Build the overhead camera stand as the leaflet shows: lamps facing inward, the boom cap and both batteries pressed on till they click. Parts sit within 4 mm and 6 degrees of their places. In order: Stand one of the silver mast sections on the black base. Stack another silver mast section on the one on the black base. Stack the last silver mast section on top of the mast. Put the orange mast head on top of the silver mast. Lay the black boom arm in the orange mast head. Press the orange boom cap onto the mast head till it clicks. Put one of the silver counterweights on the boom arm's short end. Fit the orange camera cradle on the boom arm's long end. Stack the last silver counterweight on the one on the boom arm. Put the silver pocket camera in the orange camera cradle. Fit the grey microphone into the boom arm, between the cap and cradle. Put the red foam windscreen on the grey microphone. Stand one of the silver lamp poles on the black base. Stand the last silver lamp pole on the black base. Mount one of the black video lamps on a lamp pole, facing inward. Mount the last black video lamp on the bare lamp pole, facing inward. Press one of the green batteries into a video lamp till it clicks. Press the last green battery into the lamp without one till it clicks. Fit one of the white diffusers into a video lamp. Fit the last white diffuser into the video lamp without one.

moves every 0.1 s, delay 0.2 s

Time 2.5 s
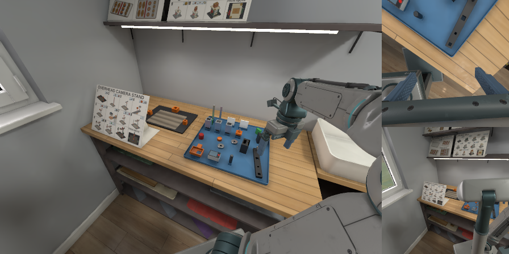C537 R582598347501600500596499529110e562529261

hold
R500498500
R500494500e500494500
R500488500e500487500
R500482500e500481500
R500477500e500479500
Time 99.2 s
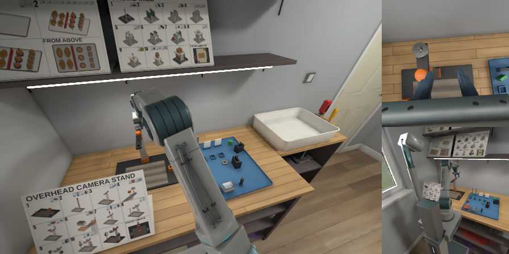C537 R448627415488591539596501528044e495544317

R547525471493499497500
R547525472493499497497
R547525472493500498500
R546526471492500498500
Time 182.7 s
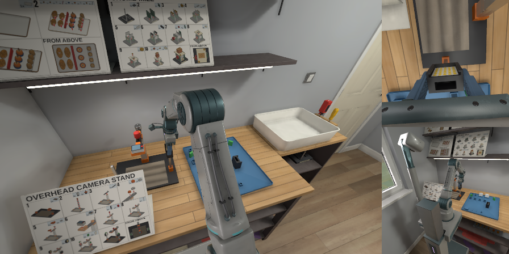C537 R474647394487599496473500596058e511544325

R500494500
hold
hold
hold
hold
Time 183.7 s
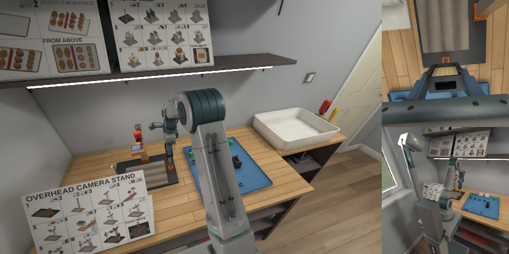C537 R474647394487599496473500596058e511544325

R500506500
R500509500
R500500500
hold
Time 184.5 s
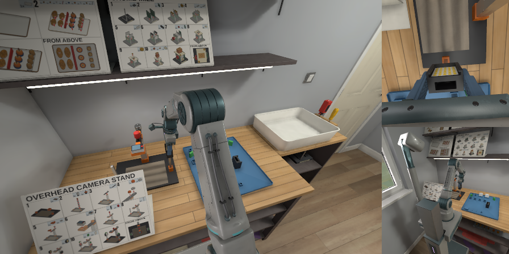C537 R474647394486599496473500596058e511544325

R501498500
R501496500
R500496500
hold
hold
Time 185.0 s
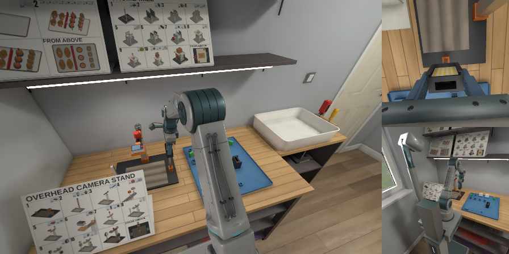C537 R474646394487599496473500596058e511544325

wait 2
R498501500
R498503500
R499504500
R500505500
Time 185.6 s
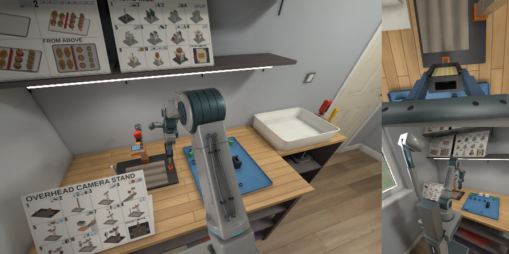C537 R473646394487599496473500596058e511544325

R500505500
R500505500
R500505500
R500505500
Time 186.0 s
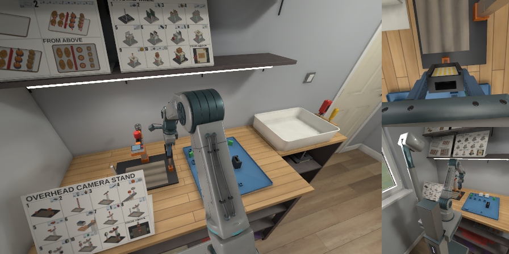C537 R473649394487599496473500596058e511545326

R500505500
R500505500
R500505500
R500505500
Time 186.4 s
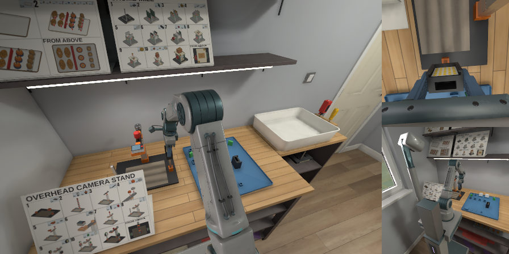C537 R473651394487599496473500596058e510546327

R500505499
R500504499
hold
hold
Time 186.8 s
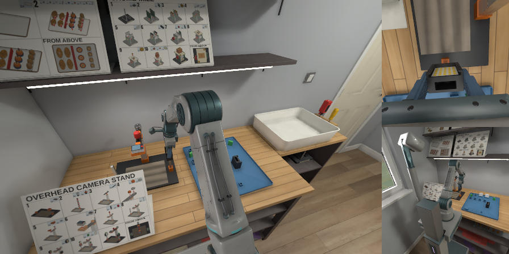C537 R473653394487599496473500596058e510546328

R500500500
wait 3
R500500500500500500511
hold
hold
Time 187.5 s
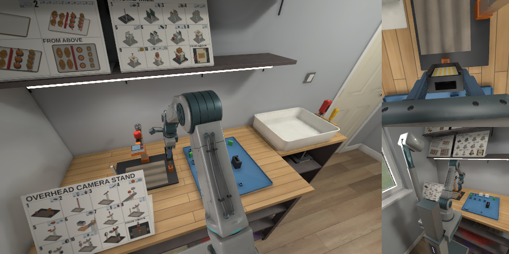C537 R473653394487599496473500596058e510546328

hold
hold
hold
R501488500
R505476500
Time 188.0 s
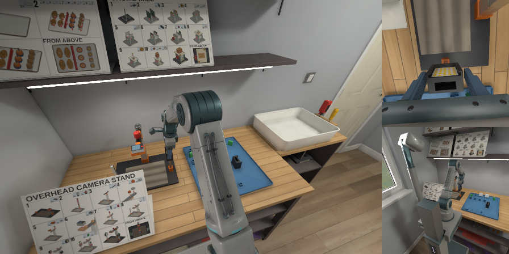C537 R473653394487599496473500596069e510546328

R517469501
R531470503500500499500
R545484505500501498500
R555501506501501498500
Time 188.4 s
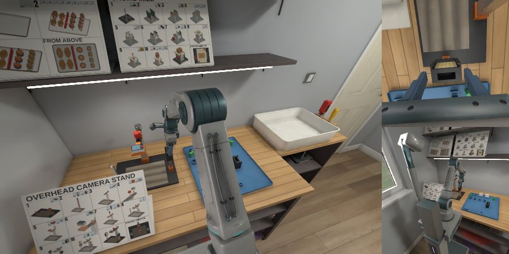C537 R478643395487599496473500596069e515541323

R559511507501501498500
R560514507500501497500
R559515506500501497500
R558514506501501498500
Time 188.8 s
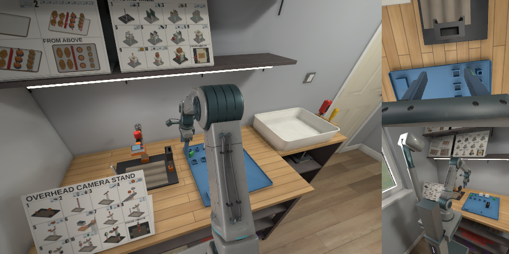C537 R502643397490599497474500597069e523540323

R559514506501501498500
R560514507500501497500
R559514507500501497500
R558514506501501498500e518509511
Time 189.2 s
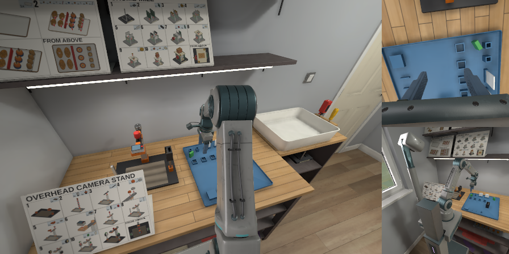C537 R528650400493600498476500597069e532543327

R559513506501501498500e519511511
R559514507501501497503
R558515507501501497500
R555517506501501498500
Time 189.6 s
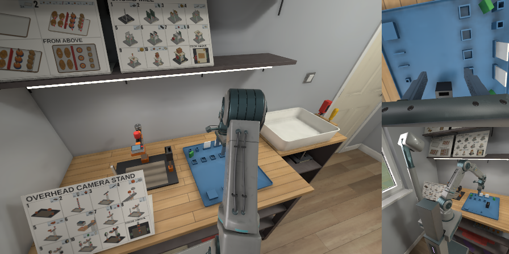C537 R554656403496600499477500597069e542548332

R544525505500501498500
R531533504
R516532502
R506526500
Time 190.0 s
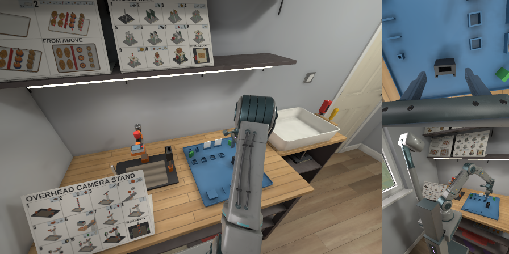C537 R575666405499600499478501598072e551556338

R501514500
hold
hold
hold
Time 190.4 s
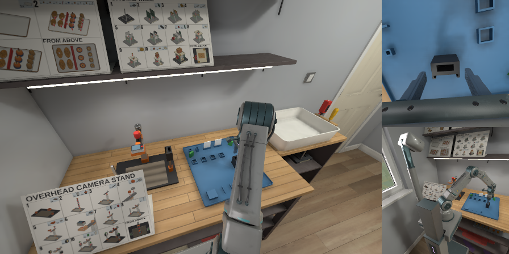C537 R578675405500600499478501598072e553560341

R499510500501500500500
R498520500
R499524499
R500520500
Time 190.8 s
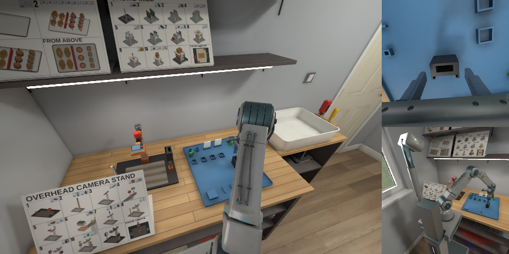C537 R578678405500600500478500598072e554562342

R500511500
hold
hold
R500500500500499500460
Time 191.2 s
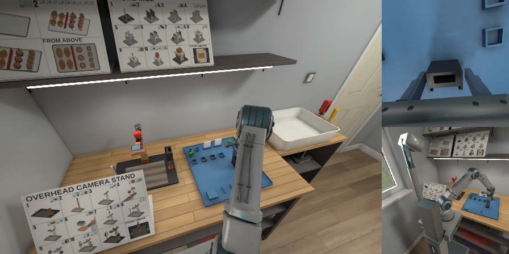C537 R578685405500600500478500598072e555565344

R500500500500499500460
R500500500500500500460
R500500499500500500490
R500500500500500500490
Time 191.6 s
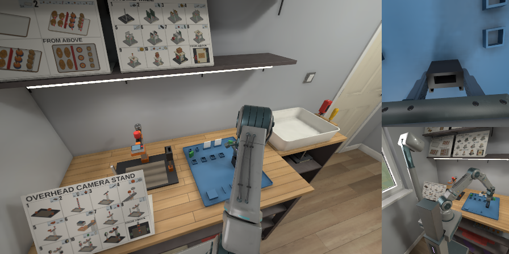C537 R578685405500600500478500597058e555565344

R500500500500500500490
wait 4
R499487500
R497473499
R487462496
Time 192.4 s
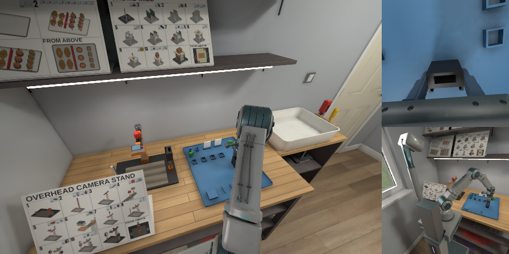C537 R578684405500600500478500597058e554564343

R476459493e478471482
R461464490
R449473486
R445478485
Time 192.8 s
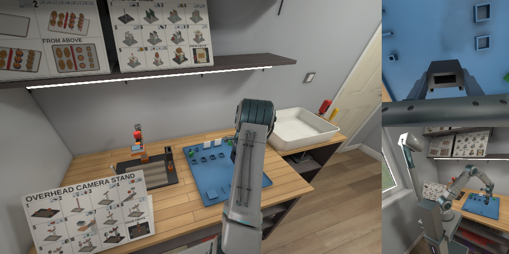C537 R570668403500600501478499597058e546552336

R444479485500499500500
R444479486
R444478486
R445477487
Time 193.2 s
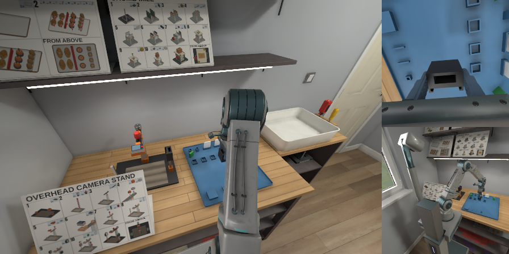C537 R546658397500600501477499597058e534542327

R445476488
R445475489499499500500
R445474490
R446473491
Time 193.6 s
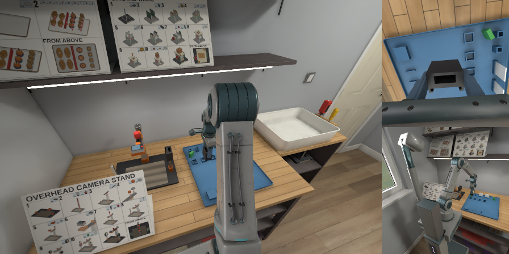C537 R521648391500600500477500597058e524537318

R446472491
R446472492500499501500
R446471493
R447470494
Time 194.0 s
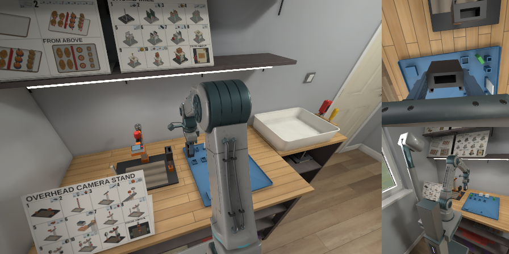C537 R497636387500600500476500597058e517534312

R447469495e481501494
R448468495500499500500
R447469495
R446473495
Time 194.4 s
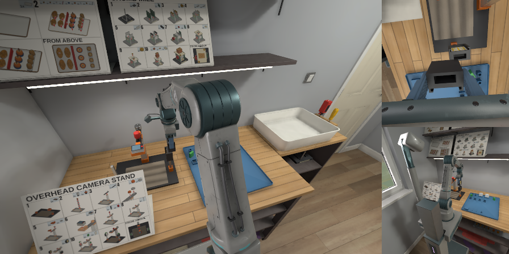C537 R474622385500600500475500597058e510534309

R444477495
R441484494
R440491493500499500500
R440501492
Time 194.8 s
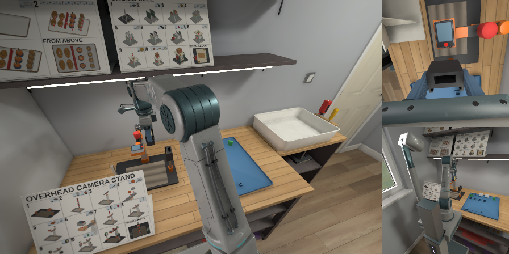C537 R446611382500600500474500597058e500539312

R441510491
R444521491
R448529490501499501500
R454537491
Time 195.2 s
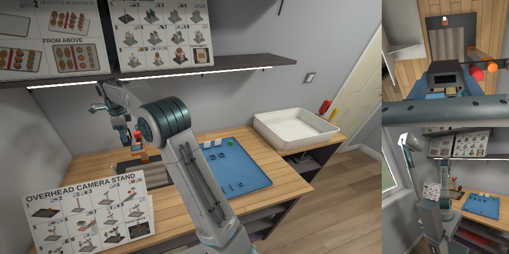C537 R423613379501600500473500596058e484550317

R460542491
R471545494
R483545496
R494537498
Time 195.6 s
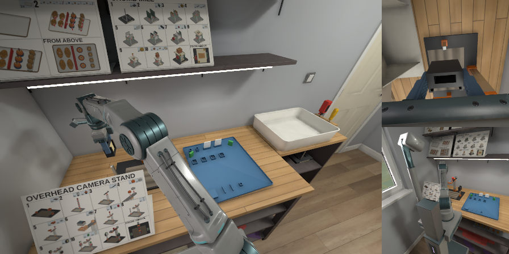C537 R404630375500600500473500596058e472563320

R499527500
R500514500
R500505500
hold
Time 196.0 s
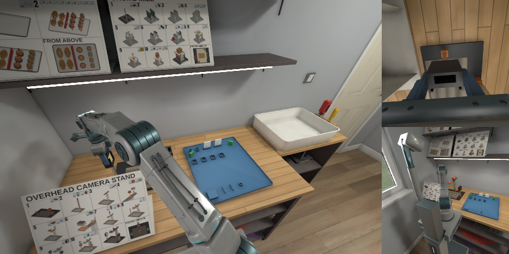C537 R401645374500600500473500596058e470566321

hold
R501500500
R502502500
R502503500
R502503499
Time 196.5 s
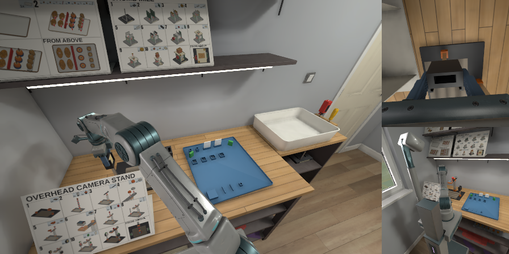C537 R401646374500600501473499596058e470566321

R502503499
R501504500
R500505500
R500506500
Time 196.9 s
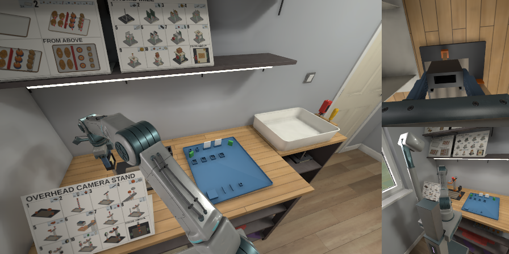C537 R402647374500600501473499596058e470566321

R500505500
R501505500
R501505500
R500505500
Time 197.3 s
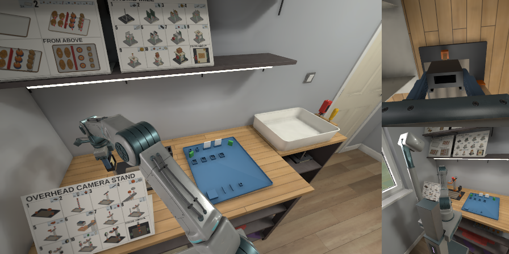C537 R402650374500600501473499596058e470567321

R500504500
R500504500
R500505500
R500505500
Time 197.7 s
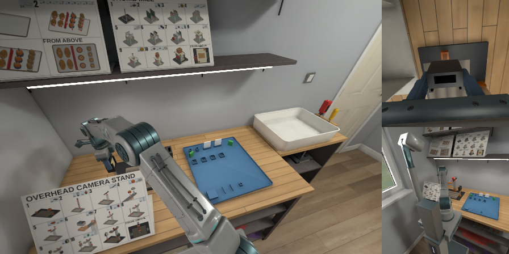C537 R402652374500600500473500596058e470568322

R500504500
hold
hold
R500500500
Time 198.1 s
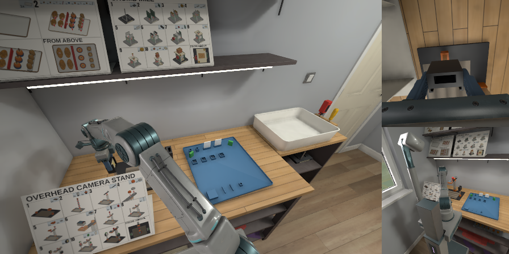C537 R402654374500600501473499596058e469568322

hold
hold
hold
R500500500500500500511
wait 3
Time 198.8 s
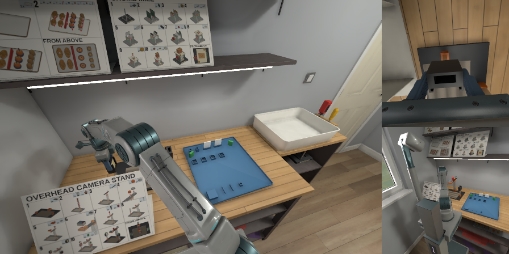C537 R402654374500600500473499596069e469568322

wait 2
R501488500
R503473500
R508459501500502500500
R515453502499505500500
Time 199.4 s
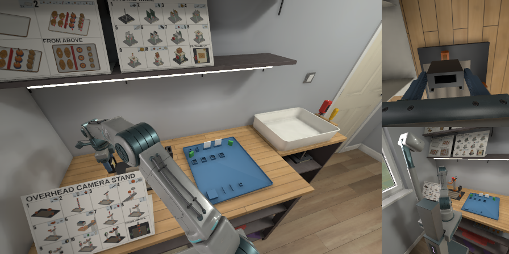C537 R402650374500600501473499596069e471566321

R525454505499508501500
R535459507500512501497
R547468508500516502500
R554478509499518502500
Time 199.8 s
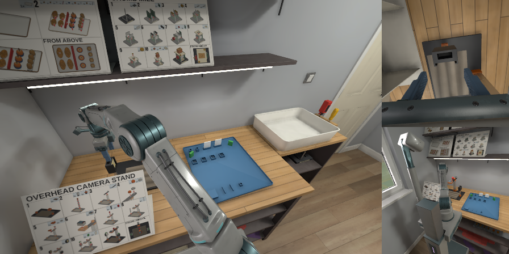C537 R410631375499600500482500598068e480555318

R559489511499520502500
R561497512500521502497
R561500513500521502500
R561501515500521502500
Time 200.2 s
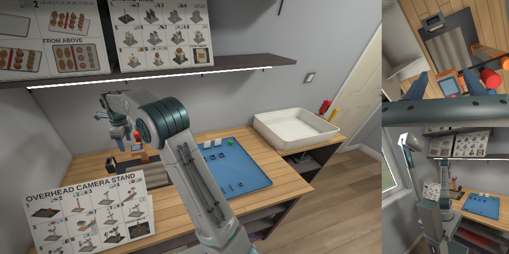C537 R434623380496600501511500599063e495542313

R560504517501522502500
R560507519501522502497
R558509521501521502500
R557511523501521502500
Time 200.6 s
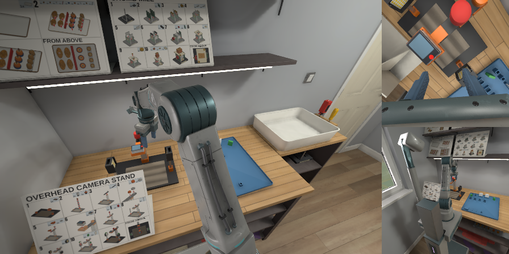C537 R461624387493600504542500591060e507536311

R556515525501521502500
R555517527501521501497
R552521530502520501500e506509518
R549523532502520501500
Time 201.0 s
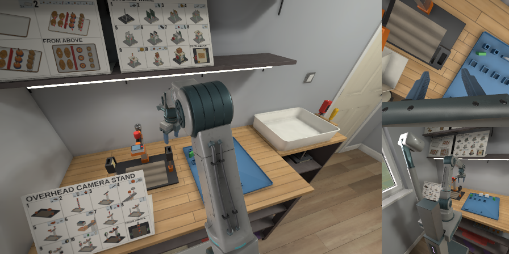C537 R489631399491599508572501570057e513536315

R548525533502520501500
R548525534502519501497
R548525534503519501500
R549525533503520501500
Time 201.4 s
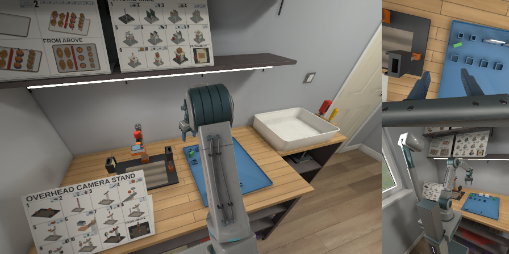C537 R508640411493599513588500548054e516543326

R550523532503520501500
R551522531503520500497
R551522531503520500500
R552522531503521500500
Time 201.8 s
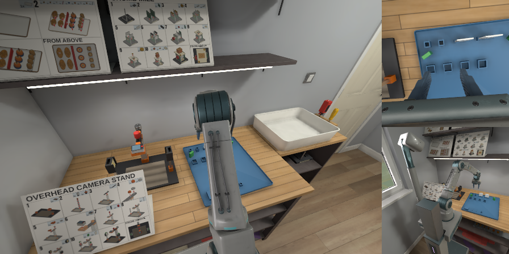C537 R530651425496598518598500520051e522553338

R553521530502521500500
R553520530503520500497
R554519529503520499500
R554520528503521499500
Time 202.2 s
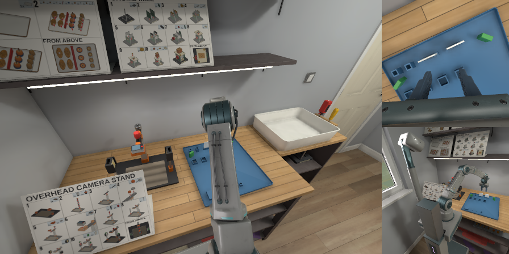C537 R553660438502598521599500489048e530568350

R549523526503519499500
R542526522502516499500
R525527513502509499500
R509525505501503500500
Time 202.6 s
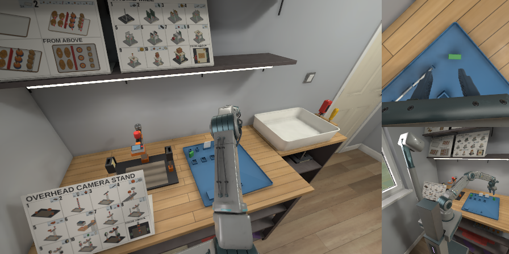C537 R577671451511597522591500458048e540588359

R500514501
hold
hold
R500499500
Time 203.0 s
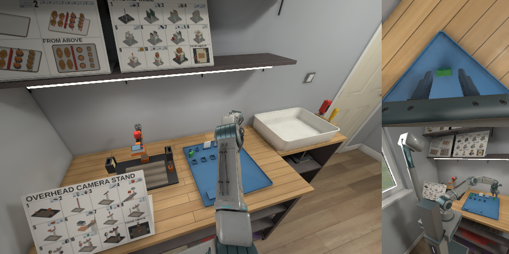C537 R579679452511597523590500455048e542594360

hold
R500501500
R499507500
R498514501500501500500
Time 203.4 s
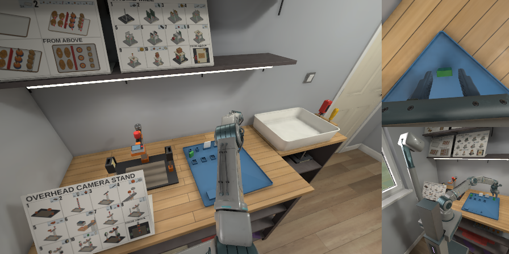C537 R579679452511597523590500456048e542594360

R498516501
R499514500
R500507500
R500502500
